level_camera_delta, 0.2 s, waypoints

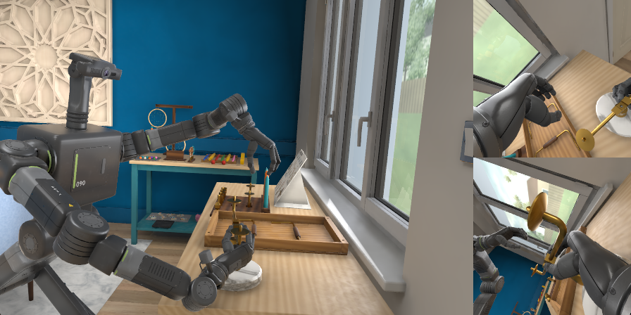R 15 343 950, -10 -42 90, 100 -6 8, 12, tips 16 33 124, 23 61 125, 7 60 124, -10 43 56, -22 42 50. L 87 192 1084, 0 100 0, -98 0 21, 37, tips 15 -21 124, 21 -73 125, 4 -73 125, -13 -72 121, -28 -74 109. Base. Camera 499, 1 14 99, 100 -5 0

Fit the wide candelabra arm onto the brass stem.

R499506501500500500488t505535483i497484493m498485493r500500500l500500500 L500500500500500500501t500500500i500500500m500500500r500500500l500500500 B500500500
